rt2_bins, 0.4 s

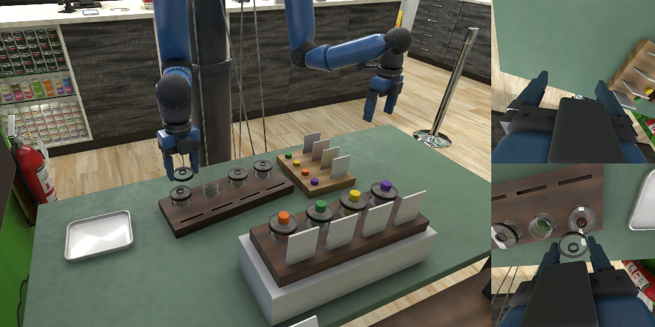R 334 -336 962, 0 -1 -100, -6 -100 1, 56. L 455 296 1012, 0 0 -100, 0 -100 0, 94. Base. Camera 1001 -597 1466, -68 47 -56, 56 83 1

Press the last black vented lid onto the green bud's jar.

0 153 168 120 128 128 128 129 128 128 128 128 128 128 0 128 128 128
